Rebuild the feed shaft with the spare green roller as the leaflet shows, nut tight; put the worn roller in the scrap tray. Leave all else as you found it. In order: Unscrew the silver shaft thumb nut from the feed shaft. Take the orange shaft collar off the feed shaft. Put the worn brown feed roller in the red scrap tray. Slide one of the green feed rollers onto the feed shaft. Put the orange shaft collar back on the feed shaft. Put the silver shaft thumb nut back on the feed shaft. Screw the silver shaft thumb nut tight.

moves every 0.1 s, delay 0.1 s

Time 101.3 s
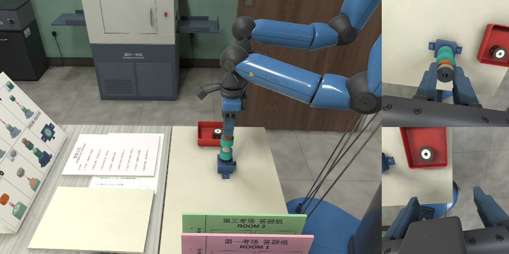C537 R541648495499600500489500599094e621592500 L528651444500600500519500598029e600595407

hold
hold
L500500500500500500510
L500500500500500500509
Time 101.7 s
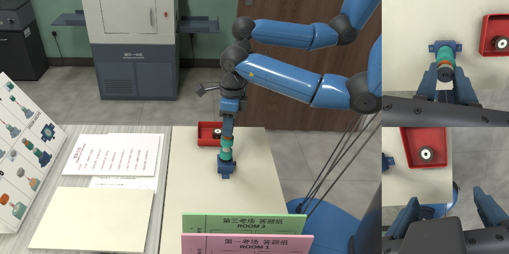C537 R541648495499600500489500599094e621592500 L528651444500600500523500597029e600595407

hold
hold
L501500500500496500500
L501500500500477500500
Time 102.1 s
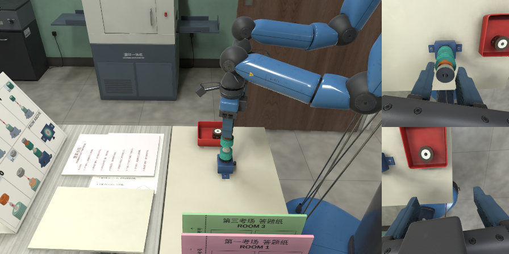C537 R541648495499600500489500599094e621592500 L528651444500600500523500597038e600595407

L500500500500456500500
L500500500500447500500
L500500500500446500500
L500500500500446500500
